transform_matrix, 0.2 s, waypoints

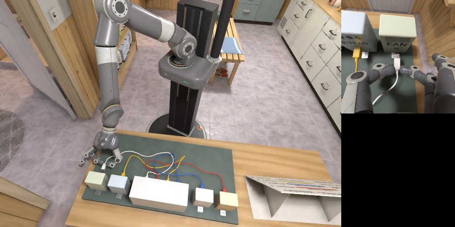R 693 -65 62, 58 11 -80, 31 -95 9, 9, tips 0 -20 158, 30 95 176, 0 13 160, -30 95 176. Base. Camera 850 355 886, -56 -28 -78, -49 87 4
matrix: 0.753 0.305 0.583 0.693 0.298 -0.948 0.111 -0.065 0.587 0.090 -0.805 0.062; gripper: 0.009; thumb: 0.000 -0.020 0.158; index: 0.030 0.095 0.176; middle: 0.000 0.013 0.160; ring: -0.030 0.095 0.176
base: 0.000 0.000 0.000

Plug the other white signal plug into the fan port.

matrix: 0.748 0.309 0.587 0.700 0.296 -0.947 0.121 -0.062 0.593 0.084 -0.801 0.056; gripper: 0.000; thumb: 0.000 -0.008 0.152; middle: 0.000 -0.005 0.150; ring: -0.030 0.095 0.177
